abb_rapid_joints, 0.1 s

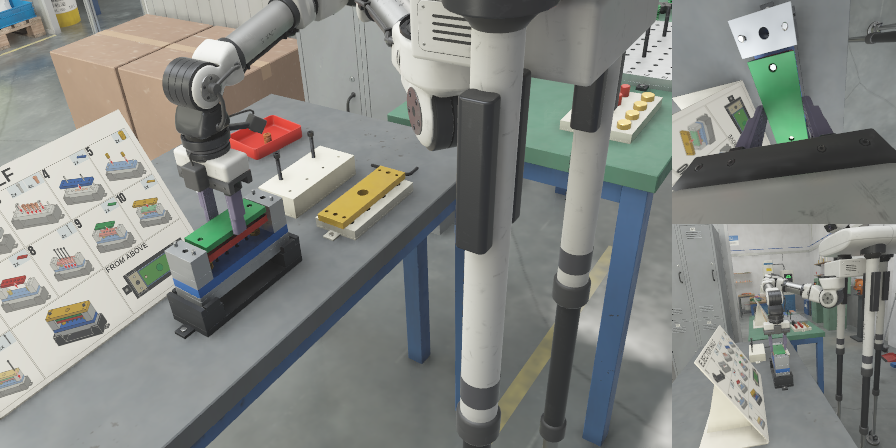R joints 41 105 -91 133 -80 80 2, 555 155 138, 0 0 -100, -100 0 0, 49. Torso joints 668. Base. Camera -157 702 698, 55 -62 -56, -79 -61 -10
MoveAbsJ [40.7,104.8,-90.6,133.0,-79.6,79.6,1.5], vmax, fine, tool0;
g_MoveTo 49.4;
Set_torso [668.1];
Set_base [0.0,0.0,0.0];

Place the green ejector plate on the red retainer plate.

MoveAbsJ [40.6,104.6,-91.2,133.1,-80.2,79.3,1.7], vmax, fine, tool0;
g_MoveTo 39.4;
Set_base [-0.1,0.0,0.0];
